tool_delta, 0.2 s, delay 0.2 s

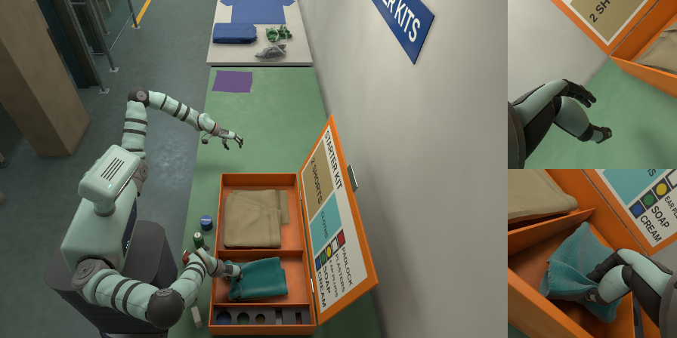R -70 1191 510, 7 100 0, 100 -7 1, 4, tips 1 24 103, 17 36 103, 3 44 108. L -94 1086 1125, 26 96 0, -96 26 0, 50, tips 13 -8 104, 18 -71 105, 3 -71 105. Base. Camera 1238, 0 74 67, 100 0 0

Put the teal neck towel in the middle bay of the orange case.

R501498499501500500496t514534487i498489493m501490493 L500500500500500500499t500501500i500499500m500500500 B500500500
